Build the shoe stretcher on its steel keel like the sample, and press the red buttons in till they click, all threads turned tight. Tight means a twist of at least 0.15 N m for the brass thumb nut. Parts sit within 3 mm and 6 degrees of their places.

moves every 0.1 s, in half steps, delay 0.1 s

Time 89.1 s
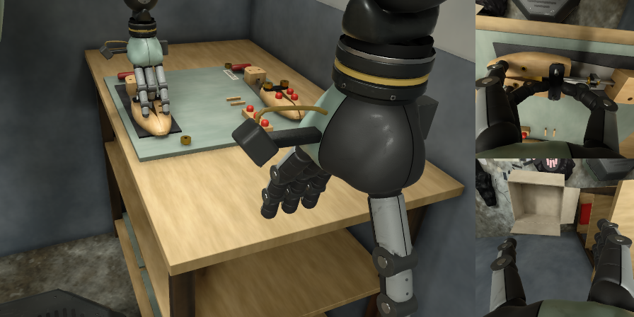C532 R525563314500600501459500591126t500425645i523574647m500574647r477574647e454466290 L453603477502600494458506591016t500518629i523422645m500485631r477421644e422500538

L503500497
L505502496
L502502499
L498500501
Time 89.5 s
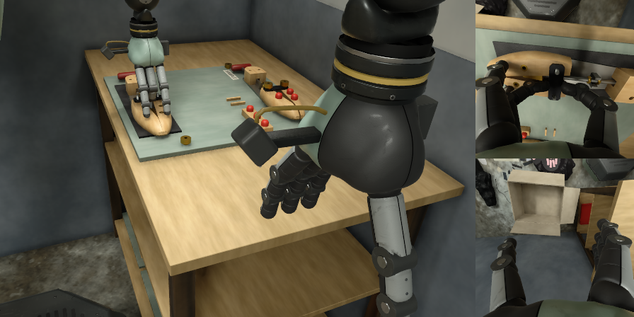C532 R524563314500600501459499591126t500425645i523574647m500574647r477574647e454466290 L454604477502600494458506591016t500518629i523422645m500485631r477422644e422501537

L499500498
L497502497
L498504494
L498506494
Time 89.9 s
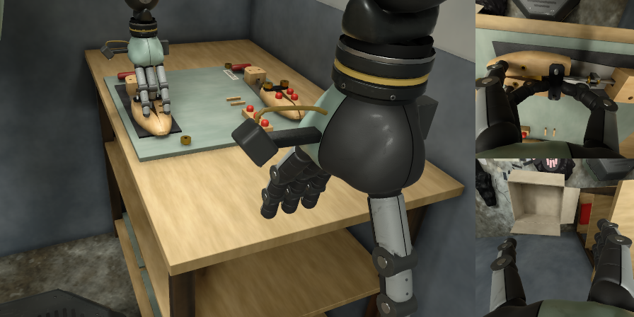C532 R525563314500600501459499591126t500425645i523574647m500574647r477574647e455466290 L454603477502600494458506591016t500518629i523421645m500485631r477421644e422501538

L497506497
hold
hold
hold
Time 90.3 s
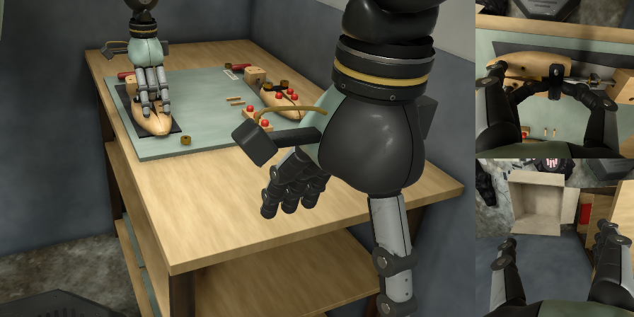C532 R524563314500600501459499591126t500425645i523574647m500574647r477574647e454466290 L454604477502600493458507591016t500518629i523421644m500485631r477421644e421501538

L499494496
L499486496
L499478496
L499474496
L499476496m500507496
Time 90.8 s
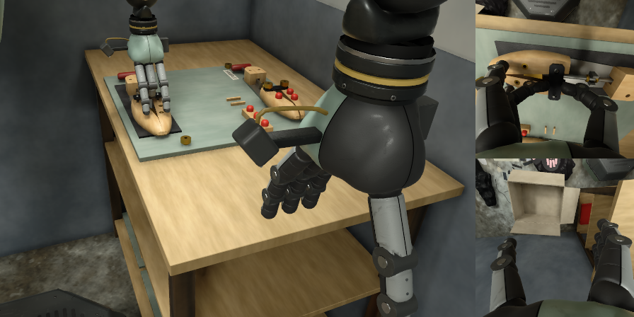C532 R525563314500600501459499591126t500425645i523574647m500574647r477574647e454466290 L454601477502600494458506591016t500518629i523422645m500485631r477422645e421499538

L498482494e490486506
L499490496
hold
L499500496
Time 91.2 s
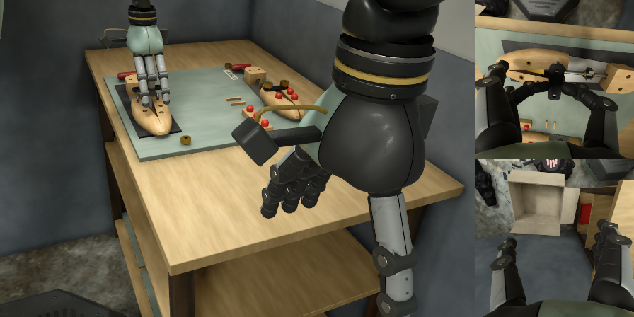C532 R524563314500600501459500591126t500425645i523574647m500574647r477574647e455466290 L454597477502600494458506591016t500518629i523422645m500485631r477422645e421495538

hold
hold
L498506494502502499500
L498512494503502500500
L498512494
